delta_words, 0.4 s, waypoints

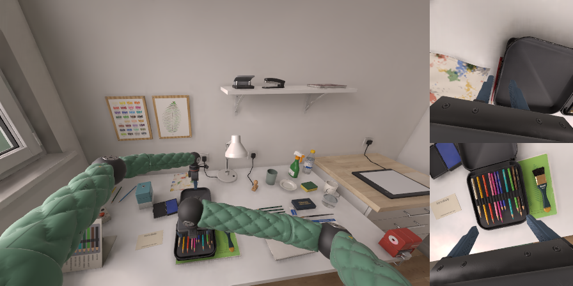R -87 631 418, -3 96 27, 99 0 11, 104. L -134 732 828, 1 99 -12, 11 -12 -99, 34. Base. Camera 791, 0 43 90, 100 0 0

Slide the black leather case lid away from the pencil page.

R right 0 L down 25 tipaway 0
